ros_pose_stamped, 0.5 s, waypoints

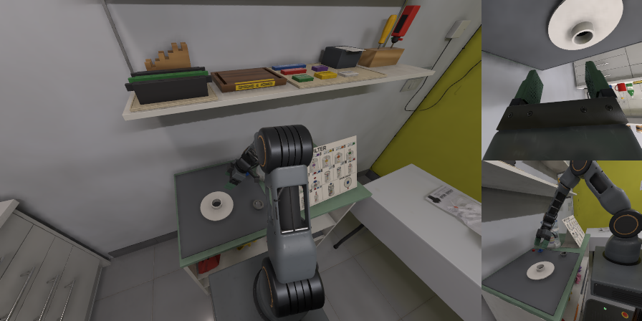R 516 23 146, 17 54 -82, -95 31 0, 74. Base. Camera 18 139 744, 69 -25 -68, -33 -94 0
pose: {position: {x: 0.5164, y: 0.0232, z: 0.1455}, orientation: {x: -0.561, y: 0.773, z: 0.176, w: 0.239}}
gripper: {position: 0.0738}
base: {forward: 0.0000, left: 0.0000, turn_left: 0.000}

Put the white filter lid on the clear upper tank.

pose: {position: {x: 0.4839, y: 0.1020, z: 0.0666}, orientation: {x: -0.543, y: 0.786, z: 0.169, w: 0.241}}
